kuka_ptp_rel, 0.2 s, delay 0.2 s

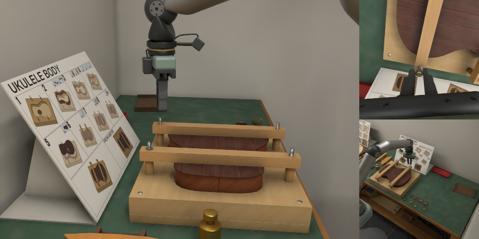R joints 10 40 1 70 -1 70 -26, 654 -106 160, 0 0 -100, -29 96 0, 15. Torso joints 505. Base. Camera 543 750 398, 7 -95 -31, -100 -8 1

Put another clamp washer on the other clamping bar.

PTP_REL {A1 0.01, A2 0.14, A3 0.01, A4 -0.08, A5 0.00, A6 -0.03, A7 0.00}
GRIP(9.7)
